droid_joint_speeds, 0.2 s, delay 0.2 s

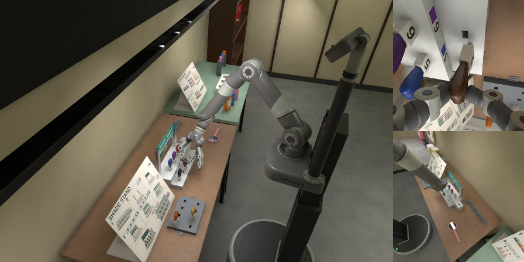R joints 16 43 12 110 -110 -43 -51, 614 113 988, 18 62 -77, -98 1 -22, 14, tips 0 -20 175, 30 94 176, 0 17 178, -30 96 176. Torso joints 884. Base. Camera 76 1270 2100, 31 -75 -58, -92 -40 3

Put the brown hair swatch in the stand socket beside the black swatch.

[-0.01, 0.01, 0.00, -0.02, -0.01, 0.00, 0.02, 1.00, 0.000, 0.000, 0.000, 0.000, 0.000, 0.000, 0.000, 0.000, 0.000, 0.000, 0.000, 0.000, 0.000, 0.000, 0.000, 0.00]
